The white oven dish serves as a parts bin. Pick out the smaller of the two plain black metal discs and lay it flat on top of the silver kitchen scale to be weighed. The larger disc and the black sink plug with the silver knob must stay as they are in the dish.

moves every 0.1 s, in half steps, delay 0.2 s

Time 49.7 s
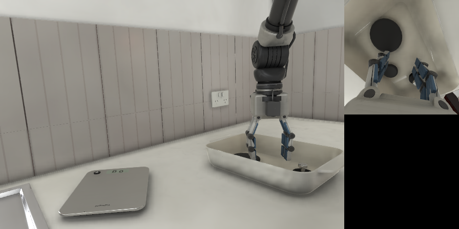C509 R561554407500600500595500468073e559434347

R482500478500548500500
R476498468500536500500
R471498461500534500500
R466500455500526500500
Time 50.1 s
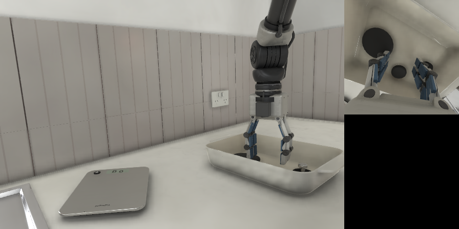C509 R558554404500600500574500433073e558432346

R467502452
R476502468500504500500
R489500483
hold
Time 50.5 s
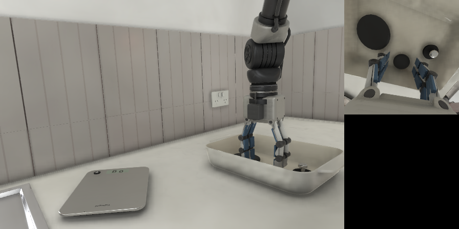C509 R552554396500600500565500424073e554426343

hold
hold
R500518500
R500532500
R499532498
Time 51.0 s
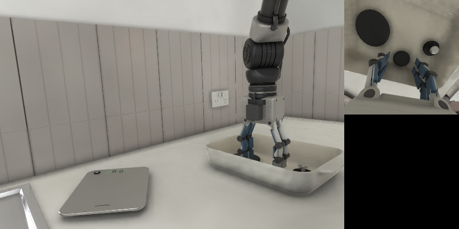C509 R552554395500600500565500424073e554427343

R498516501
hold
hold
hold
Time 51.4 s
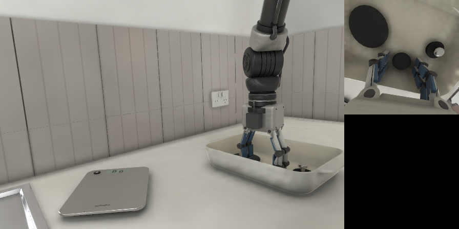C509 R551559395500600500565500424073e554430345

R500500500500500500470
hold
hold
hold
hold
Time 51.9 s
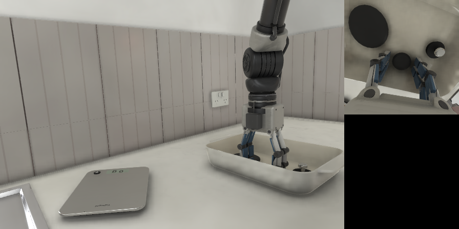C509 R551559395500600500565500424062e554430345

hold
hold
hold
hold
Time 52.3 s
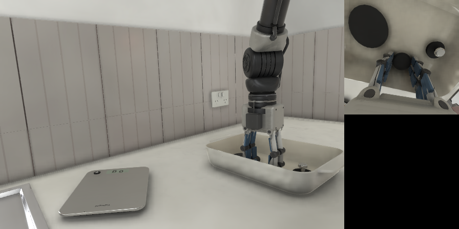C509 R551559395500600500565500424052e554430345

hold
R500478500
R500454500
R500418500
R496400498
R472396497
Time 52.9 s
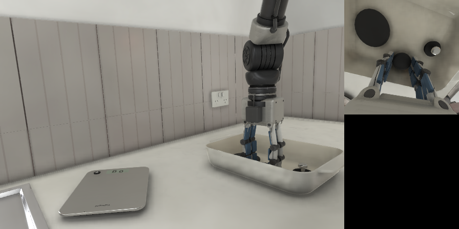C509 R551551395500600500565500424052e554424342

R444414491
R411448485
R391478483
R381498481
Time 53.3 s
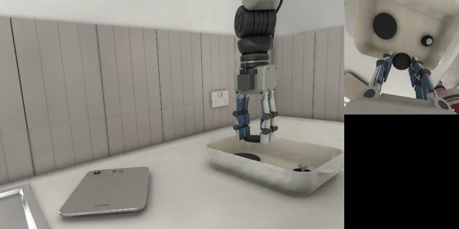C509 R542534394500600500565500424052e549413334

R381500483
R381500483
R380500482
R380500482
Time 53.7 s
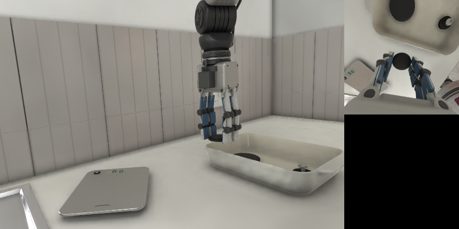C509 R519534390501600500565500424052e536414332

R380500482
R380500482
R380500482
R382506482
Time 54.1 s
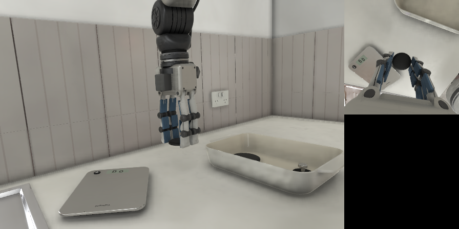C509 R495534386501600500565500424052e523417330

R382514482
R391536483
R401556485
R426578491
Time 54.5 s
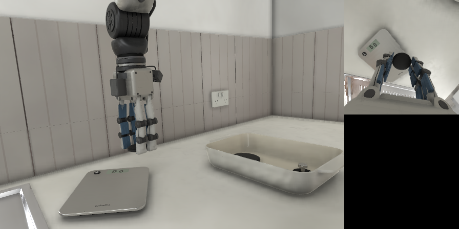C509 R472537383501600500565499424052e511426328

R451590493
R476578496
R492554499
R500528500
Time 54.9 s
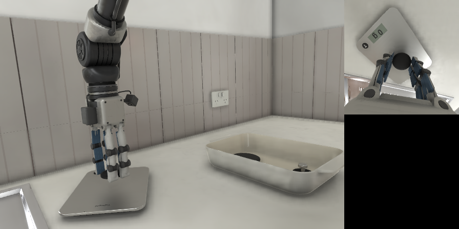C509 R460552381501600500565499424052e503441330

R503516500
R501508502
hold
hold
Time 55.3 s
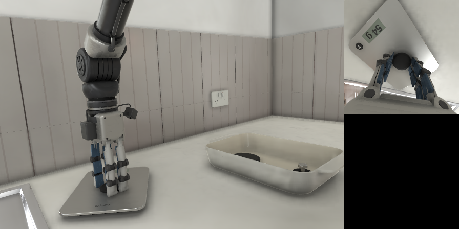C509 R460556381500600500565500424052e502443330

R501502502500500500540
R501500502500500500540
R500500500500500500540
R500498500500500500540
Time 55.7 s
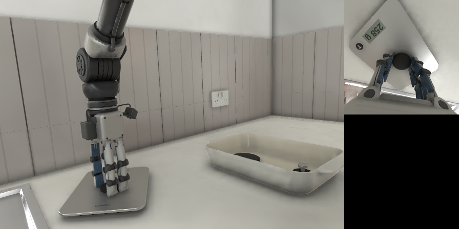C509 R460556381500600500565500424056e503444330

R500492500500500500540
R500482500500500500540
R500456500500500500540
R500428500
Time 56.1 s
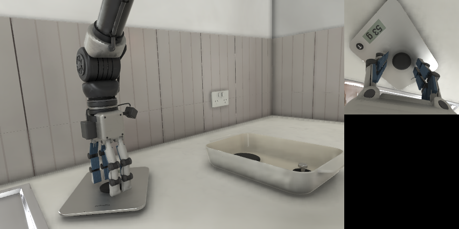C509 R460555381500600500565500424089e503442330

R500402500
R502394499
R502408499
R502436499
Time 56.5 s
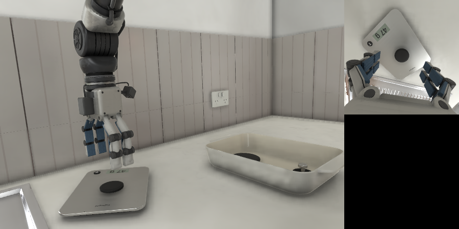C509 R460538381500600500565500424120e505431327

R500468500
R498488501
hold
hold
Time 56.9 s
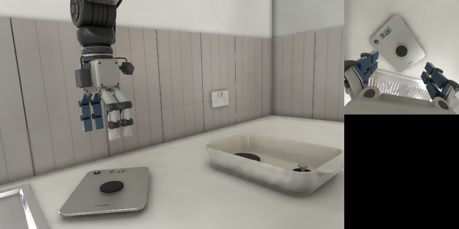C509 R460529381500600500565500424120e507427325

hold
hold
hold
hold
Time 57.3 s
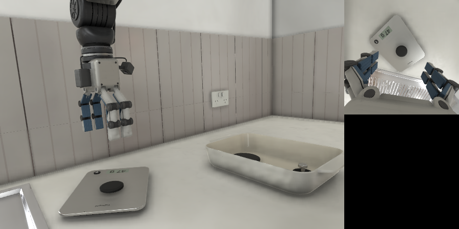C509 R460529381500600500565500424120e507427325

hold
hold
hold
hold
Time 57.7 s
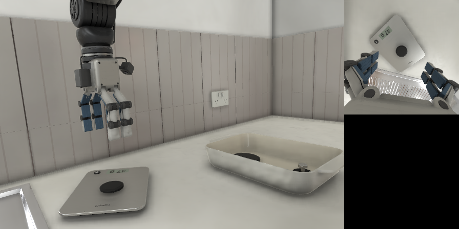C509 R460529381500600500565500424120e507427325

done
